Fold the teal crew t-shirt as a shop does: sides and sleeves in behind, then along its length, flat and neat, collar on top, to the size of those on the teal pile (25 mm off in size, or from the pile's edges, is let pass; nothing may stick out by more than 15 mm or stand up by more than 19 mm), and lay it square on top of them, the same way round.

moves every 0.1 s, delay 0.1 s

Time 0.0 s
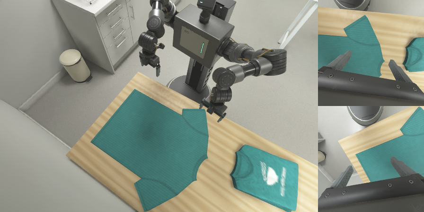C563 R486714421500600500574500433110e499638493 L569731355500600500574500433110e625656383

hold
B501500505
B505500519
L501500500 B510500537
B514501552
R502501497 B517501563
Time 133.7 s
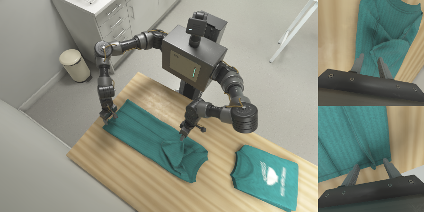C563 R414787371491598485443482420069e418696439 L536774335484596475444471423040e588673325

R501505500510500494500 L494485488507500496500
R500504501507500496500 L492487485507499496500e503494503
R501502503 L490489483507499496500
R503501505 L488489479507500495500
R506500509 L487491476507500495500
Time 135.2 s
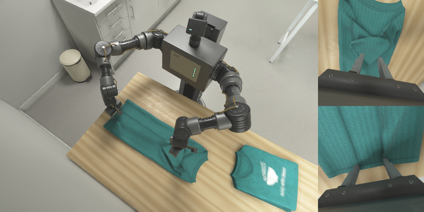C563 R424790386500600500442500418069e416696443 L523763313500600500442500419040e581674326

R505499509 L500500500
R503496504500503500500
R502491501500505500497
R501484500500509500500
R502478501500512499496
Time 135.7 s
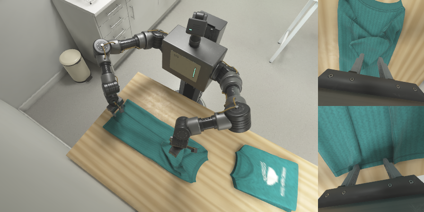C563 R426788389500600500439500420069e415695444 L523764313500600500442500419040e581674326

R503475501500514500500
R504475501500515500500e504483502
R505475501501515500500e506479502
R505475502501515500496e507476503
R507476503500515500500e506479504
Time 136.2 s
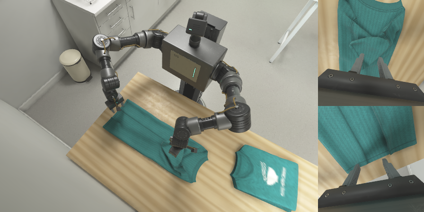C563 R428776389500600500422500438061e417685447 L523764313500600500442500419040e581674326

R507478503500514500500
R507483502500511500500
R505488501500508500500e504490501
R503494500e503492501
hold
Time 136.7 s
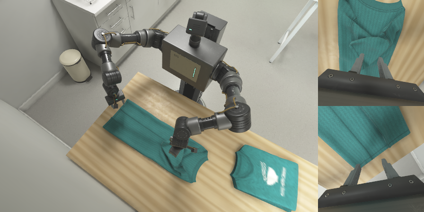C563 R430767390500600500411500454061e419679448 L523764313500600500442500419040e581674326

hold
hold
L500502498
L499504495
L499506491
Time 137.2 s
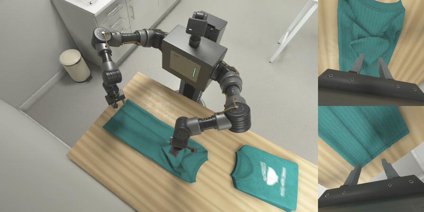C563 R431767390500600500411500454061e419679448 L523764312500600500442500419040e581675325

L498508488500500500497
L497510486
L497510486
L497510486
L498510486
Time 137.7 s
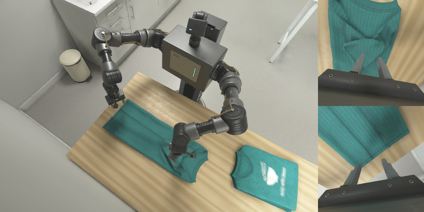C563 R431767390500600500411500454061e419679448 L522768306500600500442500419037e578678325

L497510486
L498509487e494516495
L498507489e495513496
L499505492e497510497
Le497502500
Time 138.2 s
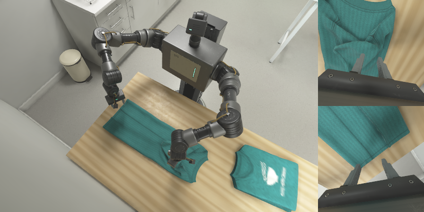C563 R431767390500600500411500454061e419679448 L521773300500600500442500419037e575684323

L500501499
hold
hold
L501502501
L501505502
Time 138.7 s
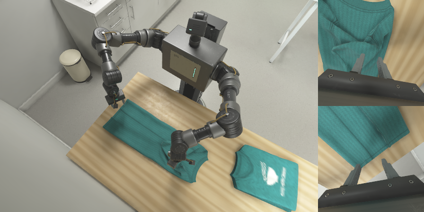C563 R431767390500600500411500454061e419679448 L521773299500600500442500419037e575684323

L502510503
L503514503500500500503
L503516503
L503516503
L503516504
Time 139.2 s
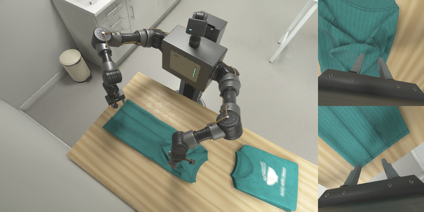C563 R431767390500600500411500454061e419679448 L522780301500600500442500419040e576688321

L503516504500500500504
L503515504
L503515503
L503512502
L502508502
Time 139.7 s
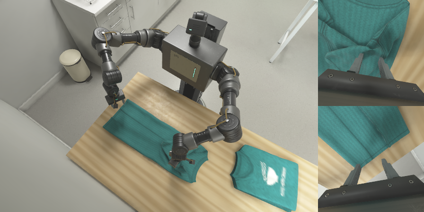C563 R431767390500600500411500454061e419679448 L523787302500600500442500419044e577692320

L501504501
hold
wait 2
L500501500
L500502500
L500504500
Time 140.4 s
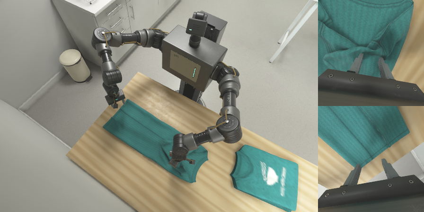C563 R431767390500600500411500454061e419679448 L524788302500600500442500419044e577693320

L500505500
L500505500
L500504500
hold
L500503500
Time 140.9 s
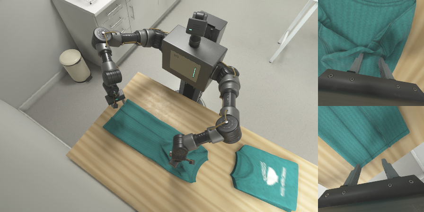C563 R431767390500600500411500454061e419679448 L523790302500600500442500419044e577694319

hold
R500500500 L500504500
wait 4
L500498500
L500492500500499500496
L499483499
L499476498500500500494
